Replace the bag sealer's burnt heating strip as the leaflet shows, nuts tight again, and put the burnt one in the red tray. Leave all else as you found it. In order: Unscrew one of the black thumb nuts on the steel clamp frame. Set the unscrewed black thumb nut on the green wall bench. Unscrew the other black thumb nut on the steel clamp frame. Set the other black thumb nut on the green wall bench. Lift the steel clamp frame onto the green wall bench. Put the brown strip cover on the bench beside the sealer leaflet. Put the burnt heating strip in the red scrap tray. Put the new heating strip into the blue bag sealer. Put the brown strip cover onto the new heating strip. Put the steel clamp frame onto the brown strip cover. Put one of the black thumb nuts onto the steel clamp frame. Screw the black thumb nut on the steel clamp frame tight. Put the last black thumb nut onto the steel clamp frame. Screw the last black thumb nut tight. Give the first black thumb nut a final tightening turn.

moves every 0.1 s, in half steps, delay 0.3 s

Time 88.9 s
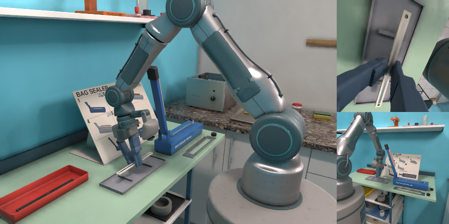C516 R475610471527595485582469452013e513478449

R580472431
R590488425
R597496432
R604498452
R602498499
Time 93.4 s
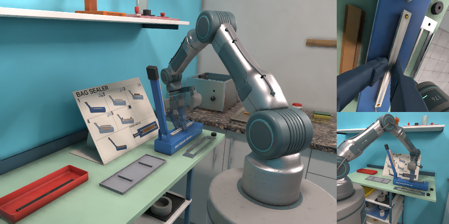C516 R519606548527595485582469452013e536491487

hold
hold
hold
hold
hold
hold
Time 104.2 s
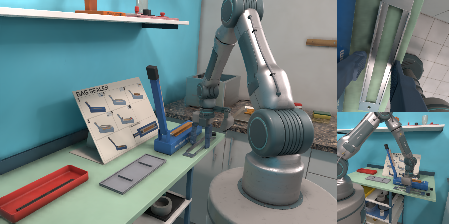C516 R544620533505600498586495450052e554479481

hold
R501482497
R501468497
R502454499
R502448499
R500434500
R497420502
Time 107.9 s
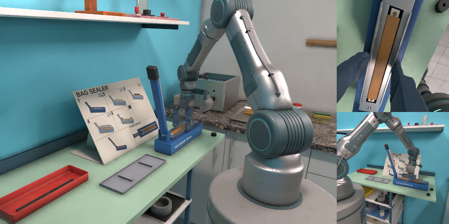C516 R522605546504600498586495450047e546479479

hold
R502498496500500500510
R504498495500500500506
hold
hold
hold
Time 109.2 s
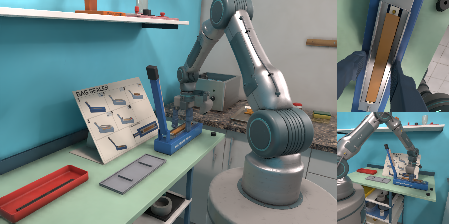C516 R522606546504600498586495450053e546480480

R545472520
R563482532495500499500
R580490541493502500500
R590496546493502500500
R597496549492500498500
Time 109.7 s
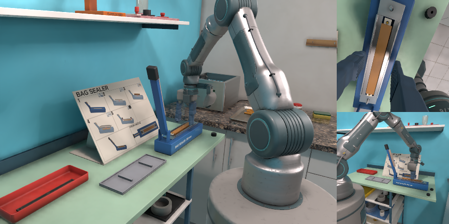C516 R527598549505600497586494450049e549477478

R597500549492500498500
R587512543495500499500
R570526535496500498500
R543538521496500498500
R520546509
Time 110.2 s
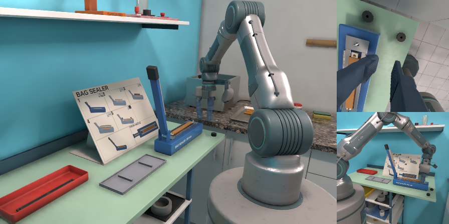C516 R548597560505599490586490450030e560484488

R505546501
R502538499
R501520497
R501504497
hold
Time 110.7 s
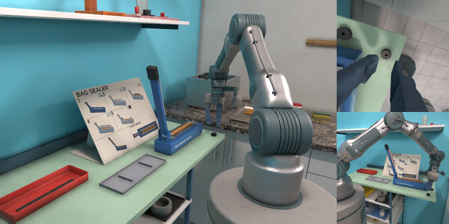C516 R561608567506599486586488450030e564493496

hold
hold
hold
R499498498
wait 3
R501510497
R502524499
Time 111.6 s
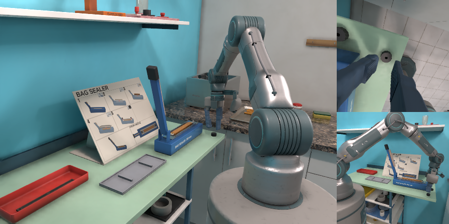C516 R561611567506599486586488450030e564494497

R502530499
R502526499
R501520497503502501500
R501516497
R501510497500500500500
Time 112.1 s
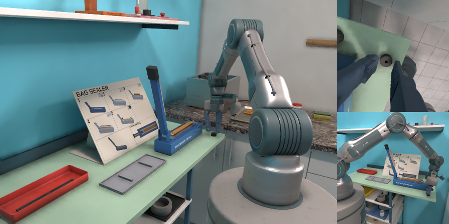C516 R561615567506599486586488450030e564496499

R497506499
hold
hold
R501496497500500500489
hold
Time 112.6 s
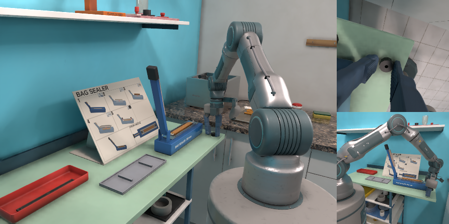C516 R561620567506599486585488449030e564498500

hold
hold
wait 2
R501484497
R501468497
R501456497
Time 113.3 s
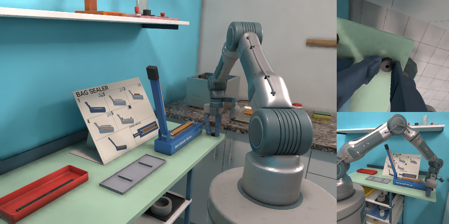C516 R561620567506599486585488449024e564498500

R501450497
R500438500
R498426497
R488414488500498500500
R474412476500494500500
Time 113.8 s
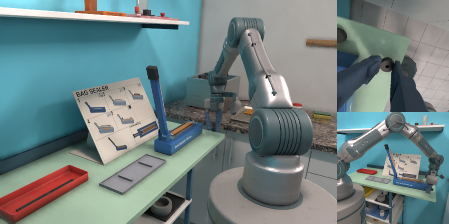C516 R561612567506599486585488449024e564494497

R447436455500490500500
R424466434500486500500
R412486425500484500500
R411492425498484501500
R411498426498484501500
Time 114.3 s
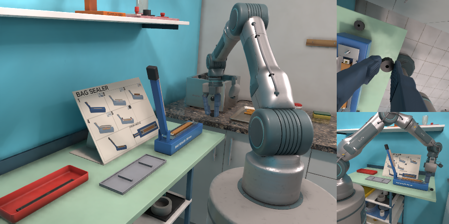C516 R557593564506599487587488452024e561483487

R411498424498484501500
R413498426498484501500
R416496429499486503500
R425498435499486503500
R433498441498488501500
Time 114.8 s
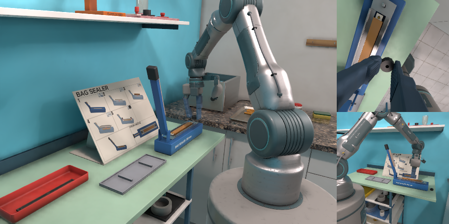C516 R533591545509599489593488465024e551475475

R447498453498490501500
R457498462501492502500
R465496467500494502500
R471496474500494502500
R484498485
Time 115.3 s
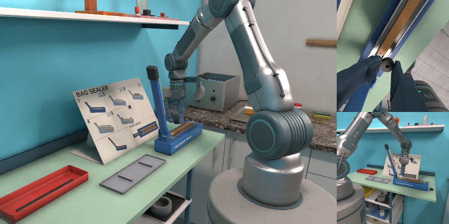C516 R511591527511599489597487478024e542472467

R497498495498500500500
hold
hold
hold
hold
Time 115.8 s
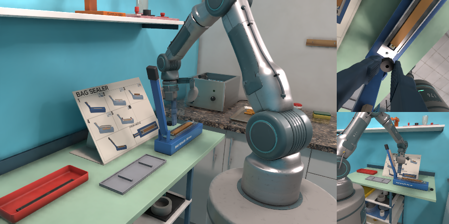C516 R505591522510599489598488482024e540471464

hold
R504496497
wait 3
R502510498
R502520498
R502526498
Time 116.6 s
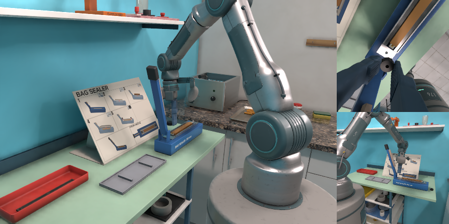C516 R505590522510599489598488482024e540471464

R502526498
R502524498
R502520498502498502500
R502516498
R502512498
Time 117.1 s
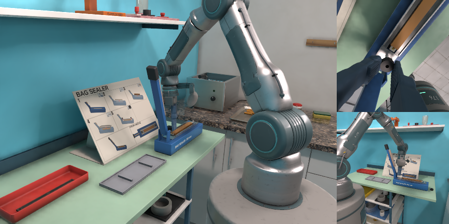C516 R505597522510599489598488482024e539473466

R502510498
R502508498
R502508498
R502506498
R502506498
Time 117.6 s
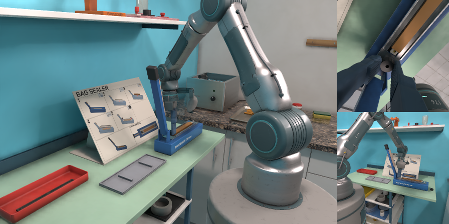C516 R505601522510599490598488482024e537475468

R502506498
R504504497
R504500497
hold
hold
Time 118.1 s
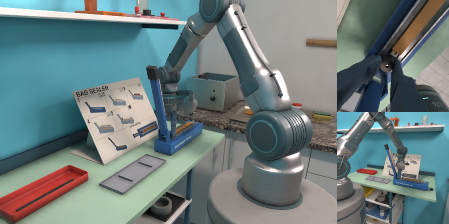C516 R505603522510599490598488482024e537476469

R504500497500506500500
R503500495500518500500
R500500492500556500500
R495500489498596500500
R492500490498616501500
R490500492497616499500
R494500494499592499500
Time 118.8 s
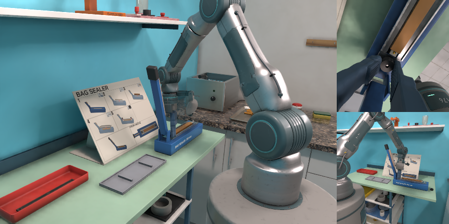C516 R505604522509599489595488472024e537476469

R496500495498564499510
R500500496498534499503
R503498497500510500500
R509494498506488502500
R514486502513468506506
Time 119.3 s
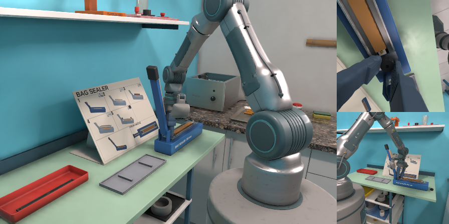C516 R502604520496599486536489408024e539474469

R515488500511444505500
R514492501504426501500
R511498504500416500500
R508500509500420500500
R512498519500450500500
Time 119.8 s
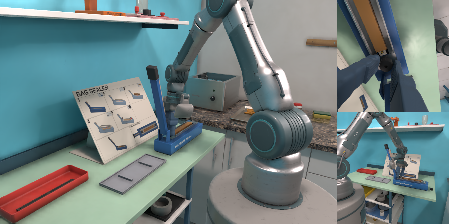C516 R503602521494599492543495410027e541472467

R513496525
R504496510
R488498484
R481498469
R485498467
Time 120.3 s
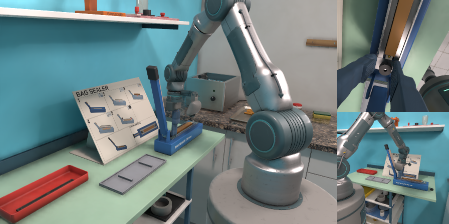C516 R506602525500599490586495450033e541474470

R502498487
R518498510
R521496527
R512498528
R497498507
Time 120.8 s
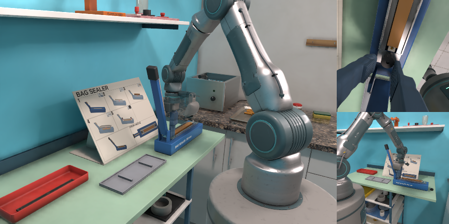C516 R504602520500599490586495450033e540473467

R487498482
R481496469
R486496469
R502496487
R518498510
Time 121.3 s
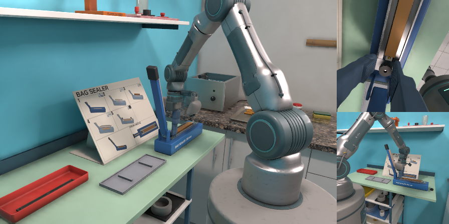C516 R505602524500599489586495449033e540474469

R521498527
R512498528
R497498507
R487498482
R481498469
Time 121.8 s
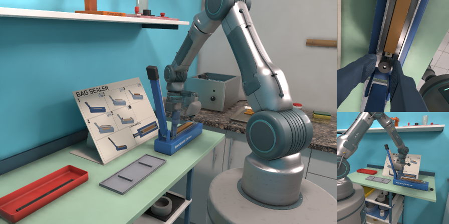C516 R506602522500599490586495449033e541474469

R486496469
R502496487
R518498510
R521498527
R512498528
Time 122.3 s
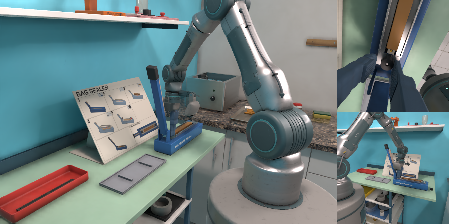C516 R504602521500599490586495449033e540473468

R497498507
R486498481
R481496469
R486496469
R502496487
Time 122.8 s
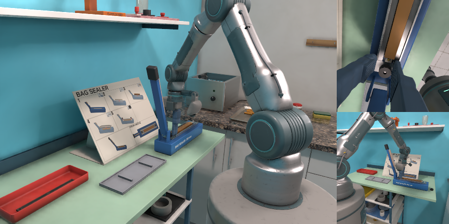C516 R506603525500599489586495449033e541475470

R518498510
R521498527
R514498527
R497498507
R487498482
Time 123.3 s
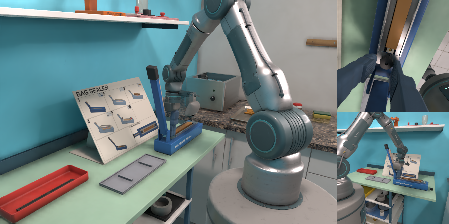C516 R504602521500599490586495449033e540473468

R481496469
R486496469
R502498487
R518498510
R521498527
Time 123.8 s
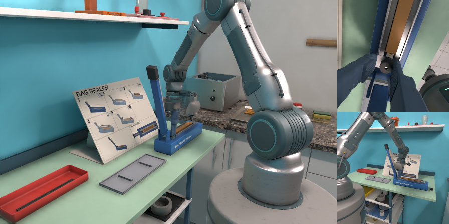C516 R504603522500599490586495449033e540474469

R512498528
R497498507
R487496482
R481496469
R486496469
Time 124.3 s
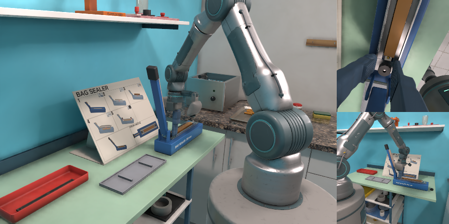C516 R506603525500599490586495449033e541474470

R502496487
R518498510
R521498527
R512498528
R497498507
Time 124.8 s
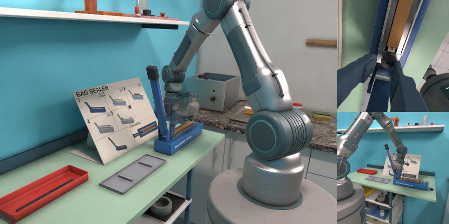C516 R504603520500599490586495449033e540473468

R487498482
R481498469
R486496469
R502496487
R519498507
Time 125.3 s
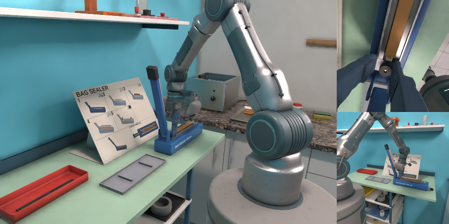C516 R505603524500599489586495449033e540474470

R519498512
hold
hold
hold
R505498511
